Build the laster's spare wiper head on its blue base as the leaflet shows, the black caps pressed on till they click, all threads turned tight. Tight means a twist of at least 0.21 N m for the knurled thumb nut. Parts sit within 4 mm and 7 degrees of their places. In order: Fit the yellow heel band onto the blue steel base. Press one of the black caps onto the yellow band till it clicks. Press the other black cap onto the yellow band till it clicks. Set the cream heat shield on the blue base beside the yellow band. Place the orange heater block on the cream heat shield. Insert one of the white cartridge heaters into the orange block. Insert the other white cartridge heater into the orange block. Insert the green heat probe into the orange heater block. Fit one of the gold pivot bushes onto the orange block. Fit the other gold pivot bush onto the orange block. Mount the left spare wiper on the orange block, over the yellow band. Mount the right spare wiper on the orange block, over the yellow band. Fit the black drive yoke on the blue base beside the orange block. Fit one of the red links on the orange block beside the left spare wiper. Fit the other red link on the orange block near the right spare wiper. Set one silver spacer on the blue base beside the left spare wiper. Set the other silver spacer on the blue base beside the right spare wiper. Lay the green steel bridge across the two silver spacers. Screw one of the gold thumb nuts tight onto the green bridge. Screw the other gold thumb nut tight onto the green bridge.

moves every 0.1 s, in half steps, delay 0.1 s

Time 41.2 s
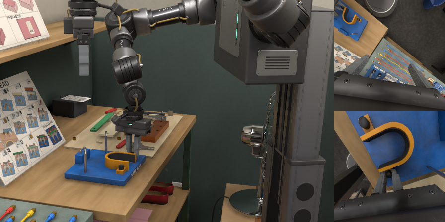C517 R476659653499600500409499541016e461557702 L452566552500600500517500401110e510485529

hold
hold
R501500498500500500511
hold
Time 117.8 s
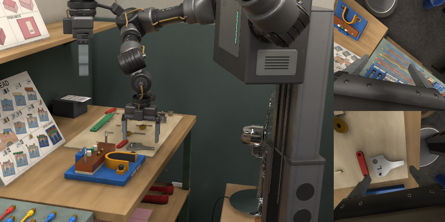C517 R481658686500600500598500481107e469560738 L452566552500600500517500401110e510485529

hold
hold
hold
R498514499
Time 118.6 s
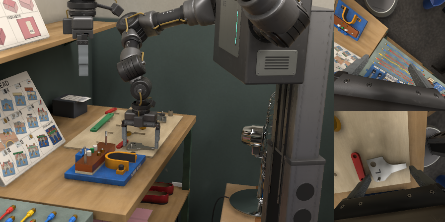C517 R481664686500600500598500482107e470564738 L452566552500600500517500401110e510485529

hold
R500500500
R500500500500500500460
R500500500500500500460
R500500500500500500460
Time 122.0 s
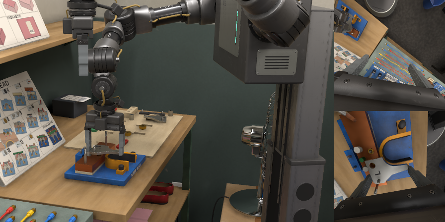C517 R455648630500600499597500476098e462553684 L452566552500600500517500401110e510485529

R500502500
R502506501502502501500
R502508501
R502510501
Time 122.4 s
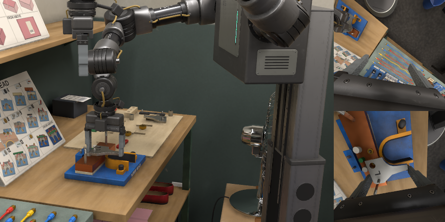C517 R456649630500600500597500475098e463553684 L452566552500600500517500401110e510485529

R500510500
R500510500
R500510500
R502510501
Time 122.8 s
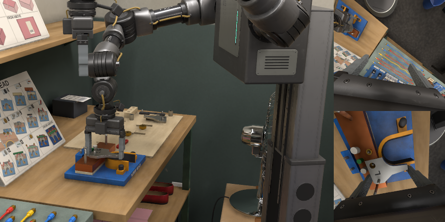C517 R455652630500600500597500475098e463555683 L452566552500600500517500401110e510485529

R502510501
R500510500
R500508500
hold
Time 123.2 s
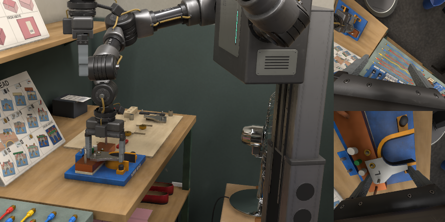C517 R456654630500600500597500475098e464557683 L452566552500600500517500401110e510485529

R500498500
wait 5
R502500501500500500511
hold
hold
hold
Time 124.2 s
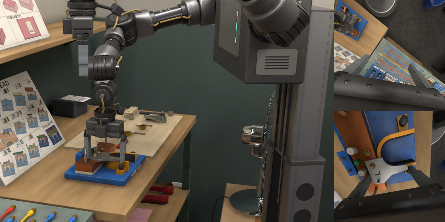C517 R456654630500600500597500475109e464557683 L452566552500600500517500401110e510485529

hold
hold
R499474502
R501448506500498500500
R506424528
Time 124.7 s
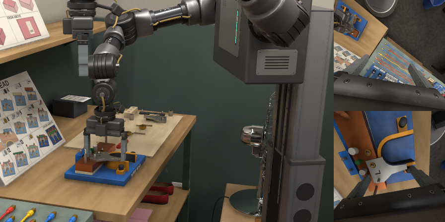C517 R455651630500600500597500475109e463556683 L452566552500600500517500401110e510485529

R517420556499496502500e478432560
R522442592501496503500e481434590
R530470616501494503500e488456601
R534494629502494501500
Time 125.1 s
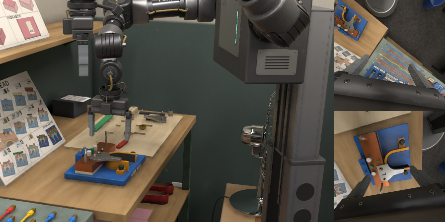C517 R459638642498600500597502478109e460544694 L452566551500600500517500401110e510485529

R536504630502494501500
R534508629502494501500
R534510629502494504500
R534510629502494504500e527500617
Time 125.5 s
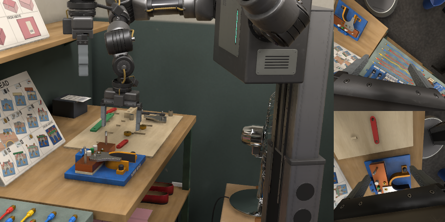C517 R465639668496600501598504482109e460543718 L452566552500600500517500401110e510484529

R535510627502494504500e534496617
R534508629502494504500
R533508626502492504500
R533510626502492504500
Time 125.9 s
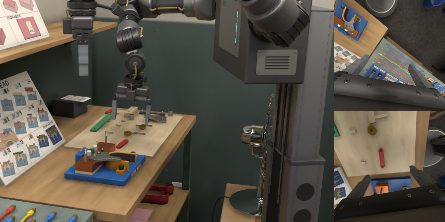C517 R472641693493600501599507486109e467543742 L452566552500600500517500401110e510485529

R533510626502494504500
R533508626502494504500
R534508629502494504500
R533508626502494504500e625492613
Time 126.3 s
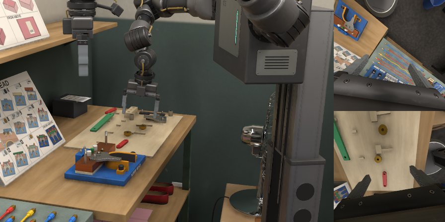C517 R479643718490599502599510491109e484544767 L452566552500600500517500401110e510485529

R536510630502494504500e638488603
R534508629502492504500
R532508628502494504500
R533508626502494504500
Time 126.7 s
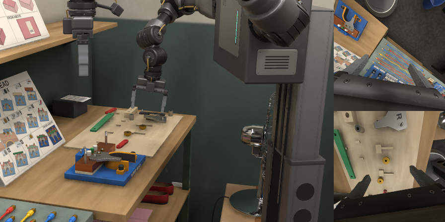C517 R486644743488599503599513496109e511542788 L452566552500600500517500401110e510485529

R533512623502494504500
R528526608
R523544591501496503500
R513554554
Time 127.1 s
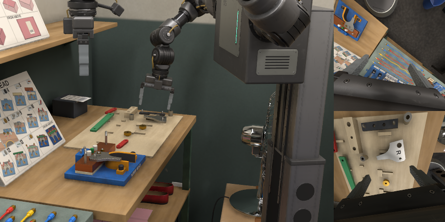C517 R492648766486599503599514499109e536540797 L452566552500600500517500401110e510485529

R505550525502498501500
R500530504
R500510500
hold
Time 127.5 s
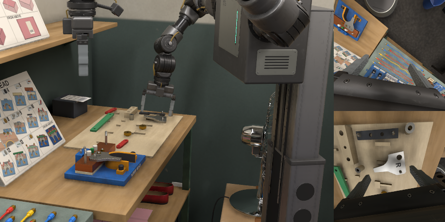C517 R493657772485599504599515501109e536541796 L452566552500600500517500401110e510485529

hold
hold
R500510500
R498522499
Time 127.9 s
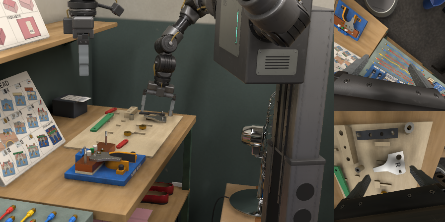C517 R493656772485599504599515501109e536541796 L452566552500600500517500401110e510485529

R498528499
R497526501
R497522501
R497516501
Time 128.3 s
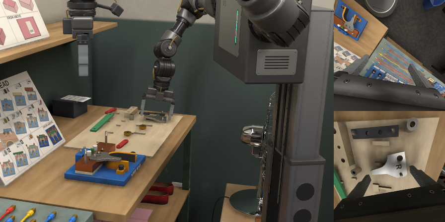C517 R493662772485599504599515501109e532542795 L452566552500600500517500401110e510485529

hold
R498502499
hold
R503500499500500500460
R501500498500500500460
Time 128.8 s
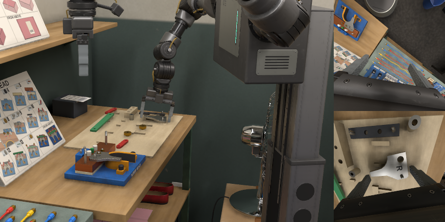C517 R492663772485599504599515501109e530543795 L452566552500600500517500401110e510485529

R500500500500500500460
hold
R500498500500500500490
R500498500500500500490
R500498500500500500490
hold
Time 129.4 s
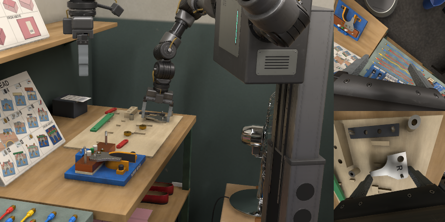C517 R492663771485599504599515501098e530543795 L452566552500600500517500401110e510485529

hold
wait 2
R501478498500496500500
R499456490503488499500
R490436463504470498500
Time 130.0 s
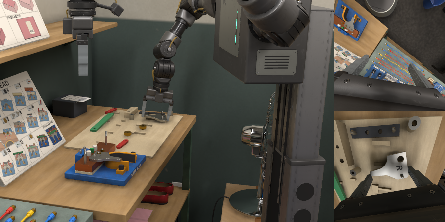C517 R492661771485599503599515502098e531543795 L452566552500600500517500401110e510485529

R482432432507454497500
R474444400508440495500
R468464382509430494500
R465478376510424492500
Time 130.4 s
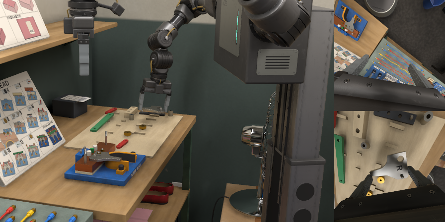C517 R489649757486599503593512535098e530541795 L452565552500600500517500401110e510484529

R466482379509422494500
R471484382509420494500
R474484388507422493500
R475484391506420494500
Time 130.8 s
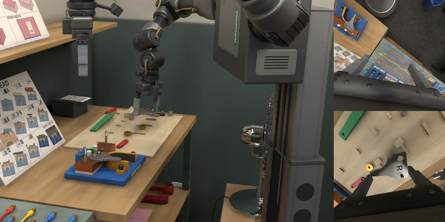C517 R482646733489599503562504579098e506545785 L452566552500600500517500401110e510485529

R472484395506422494500
R475484394506420494500
R474484396506422494500
R474484396503422495500
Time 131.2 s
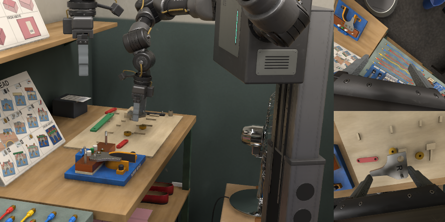C517 R477643713493600502512499599098e485547768 L452566552500600500517500401110e510484529

R472484395503422495500
R474484393503422495500
R473482390502422497500e442486390
R473482386502420497500e446470377
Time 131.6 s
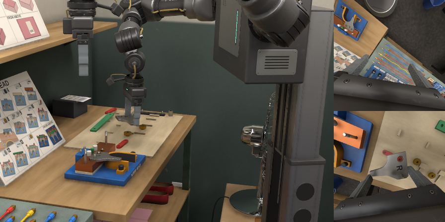C517 R472641692496600501459497591098e471547748 L452566552500600500517500401110e510484529

R470482384502420497500e453462377
R469484378500422496500e464472375
R469488378499428497500
R475516394499436497500
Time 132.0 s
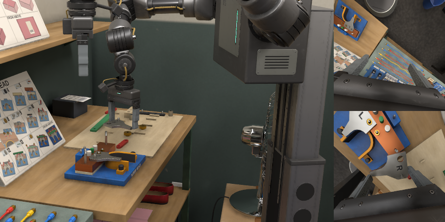C517 R466638668499600501417499556098e461541724 L452566551500600500517500401110e510484529

R481544422498448499500
R489556457498464499500e501548453
R494546484499480502500
R500526500499492502500
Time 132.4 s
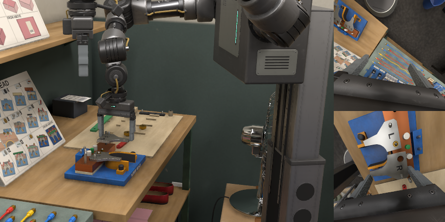C517 R462646654500600500404500527098e460546707 L452566551500600500517500401110e510484529

hold
R501500503500500500500
hold
hold
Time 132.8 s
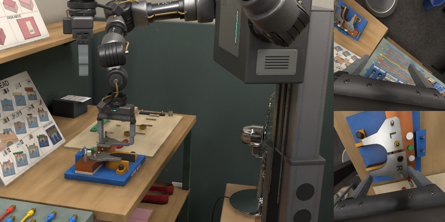C517 R462648654500600500403500525098e460549707 L452566552500600500517500401110e510484529

R500500500
R500504500497500501500
R500508500
R500510500
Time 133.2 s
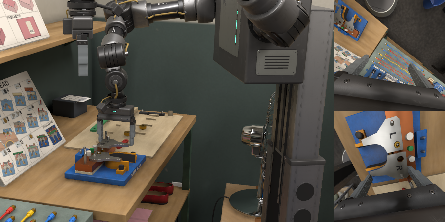C517 R462649654500600499403500525098e460549707 L452566552500600500517500401110e510485529

R500510500499498502500
R501510498
R500510500
R500510500
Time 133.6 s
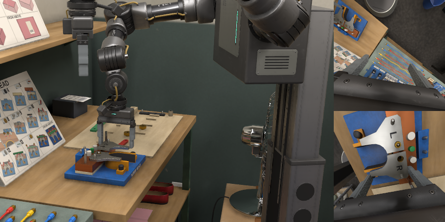C517 R462651654499600499403500524098e460551707 L452566552500600500517500401110e510485529

R500510500
R500510500
R500506500
hold
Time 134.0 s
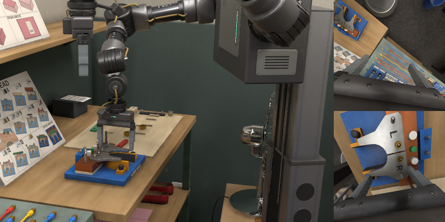C517 R462654654499600499403500524098e461553707 L452566552500600500517500401110e510485529

hold
R502500501500500500511
hold
hold
R500500500
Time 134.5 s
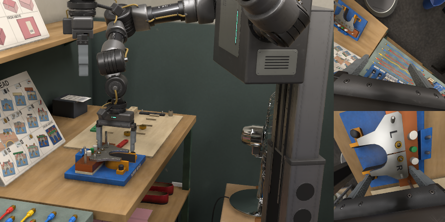C517 R462654654499600499403500524109e461553707 L452566552500600500517500401110e510485529

hold
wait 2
R500472500500502500500
R501444506500504500500
R503424535500512500500
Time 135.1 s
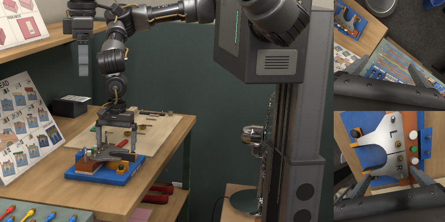C517 R462653654499600499403500524109e460552707 L452566552500600500517500401110e510485529

R509426572501520498500
R511454609501528498500
R513484632498534499460
R514508642498538499460
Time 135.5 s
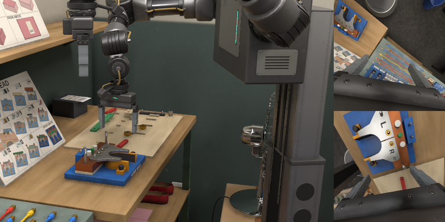C517 R463639666499600499407500536109e461543721 L452566551500600500517500401110e510485529

R514514642501540498460e549498636
R515516640501540498460
R516514638501542498460
R515514640501544498469
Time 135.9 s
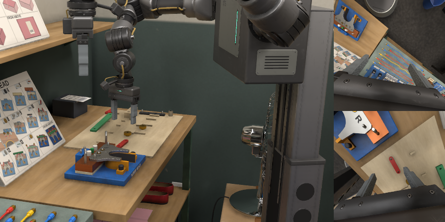C517 R466641694499600498420501559069e470543748 L452566552500600500516500401110e510485529

R515514640501546498500
R514514642502546501500
R515514643502548501500e596490592
R515514640500546500500
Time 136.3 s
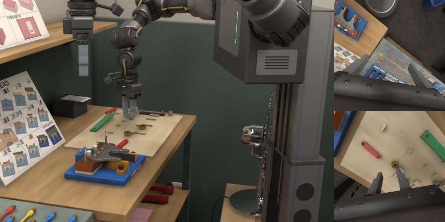C517 R469644721500600499442501581038e488544771 L452566552500600500517500401110e510485529

R513514639501546498500
R513514639501546498500
R514514642500546500500
R514514642502542501500
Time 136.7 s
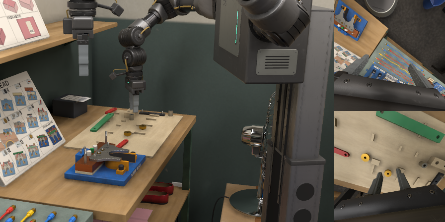C517 R471647749500600499470501595038e506542785 L452566552500600500517500401110e510484529

R515514640502540501500
R513514639502538501500
R513514639500536500500
R514522627501532498500
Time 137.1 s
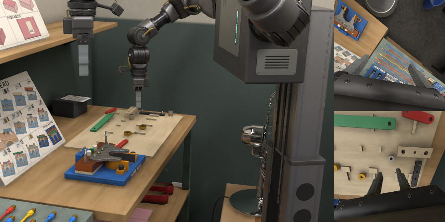C517 R474650777500600499498501600038e520542792 L452566552500600500517500401110e510484529

R511532609503526499500
R508544574502518501500
R503548535502510501500
R500534507
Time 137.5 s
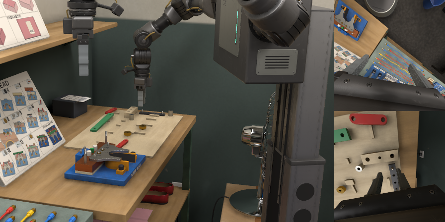C517 R477656799500600499517501599038e521544792 L452566552500600500517500401110e510484529

R500514500
hold
hold
hold
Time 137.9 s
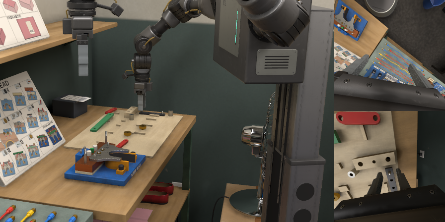C517 R477660800500600500518500598038e519546791 L452566552500600500517500401110e510484529

R501512498500502500500
R501524498500504500500e481506493
R501528498
R498520499
